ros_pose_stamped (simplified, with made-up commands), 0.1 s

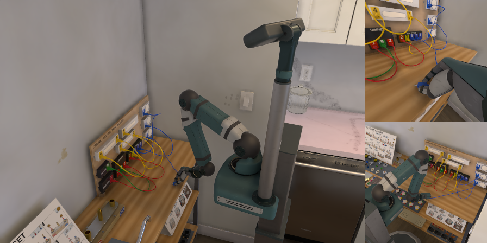R 429 -70 867, 50 35 -79, 57 -82 0, 1, tips 15 36 124, 16 59 124, 7 44 66. Camera -151 1131 1940, 36 -81 -47, -91 -41 0
pose: {position: {x: 0.4285, y: -0.0696, z: 0.8670}, orientation: {x: -0.903, y: -0.283, z: -0.310, w: 0.096}}
gripper: {position: 0.0007}
thumb: {thumb_x: 0.0153, thumb_y: 0.0356, thumb_z: 0.1236}
index: {index_x: 0.0158, index_y: 0.0587, index_z: 0.1244}
middle: {middle_x: 0.0065, middle_y: 0.0440, middle_z: 0.0659}

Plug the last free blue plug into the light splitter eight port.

pose: {position: {x: 0.4356, y: -0.0716, z: 0.8889}, orientation: {x: -0.903, y: -0.280, z: -0.310, w: 0.097}}
gripper: {position: 0.0000}
thumb: {thumb_x: 0.0176, thumb_y: 0.0503, thumb_z: 0.1187}
index: {index_x: 0.0182, index_y: 0.0442, index_z: 0.1185}
middle: {middle_x: 0.0065, middle_y: 0.0444, middle_z: 0.0637}
